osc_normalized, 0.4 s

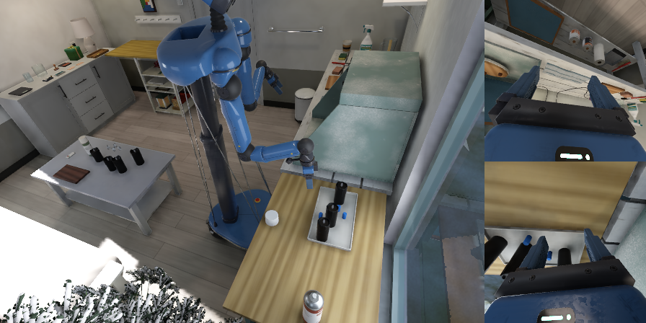R 434 -320 986, 12 -1 -99, 2 100 -1, 70. L 288 541 1050, 57 0 -82, 0 100 0, 94. Base. Camera 318 -1286 1993, -16 73 -66, 99 11 -12

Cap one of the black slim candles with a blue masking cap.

[0.277, -0.248, 0.091, -0.036, -0.435, -0.071, -0.06, 0.000, 0.000, 0.000, 0.000, 0.000, 0.000, -1.00, 0.000, 0.000, 0.000]
